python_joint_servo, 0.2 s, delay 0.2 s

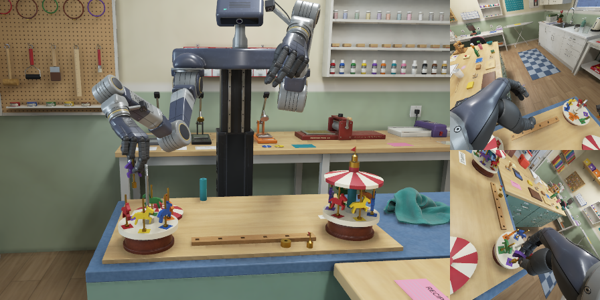R joints 13 62 27 64 14 -105 -73, 613 -357 197, 13 -6 -99, 71 71 5, 3, tips 15 38 124, 23 56 125, 6 55 125, -10 42 56, -22 42 51. L joints -15 89 6 51 9 -96 27, 666 -6 434, 0 -50 -87, -100 -1 0, 47, tips 15 -16 125, 24 -78 125, 7 -78 125, -10 -41 66, -21 -39 60. Torso joints 632. Base. Camera 1675 -220 470, -97 10 -21, 10 100 1
right.servo_j([0.235, 1.075, 0.474, 1.124, 0.236, -1.826, -1.273])
right.gripper.move(0.003)
right.move_thumb(0.015, 0.038, 0.124)
right.move_index(0.023, 0.056, 0.125)
right.move_middle(0.006, 0.055, 0.125)
right.move_ring(-0.010, 0.042, 0.056)
right.move_little(-0.022, 0.042, 0.051)
left.servo_j([-0.262, 1.550, 0.112, 0.893, 0.149, -1.673, 0.473])
left.gripper.move(0.047)
left.move_thumb(0.015, -0.016, 0.125)
left.move_index(0.024, -0.078, 0.125)
left.move_middle(0.007, -0.078, 0.125)
left.move_ring(-0.010, -0.041, 0.066)
left.move_little(-0.021, -0.039, 0.060)
torso.move(0.632)
base.move(0.000, 0.000, 0.000)

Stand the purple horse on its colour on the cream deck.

right.servo_j([0.307, 1.123, 0.451, 0.781, 0.290, -1.658, -1.489])
right.gripper.move(0.000)
right.move_thumb(0.017, 0.057, 0.116)
right.move_index(0.021, 0.047, 0.122)
right.move_middle(0.006, 0.045, 0.120)
right.move_ring(-0.010, 0.043, 0.055)
right.move_little(-0.021, 0.041, 0.052)
left.servo_j([-0.262, 1.550, 0.112, 0.896, 0.150, -1.676, 0.473])
left.move_index(0.024, -0.078, 0.126)
left.move_ring(-0.010, -0.040, 0.066)
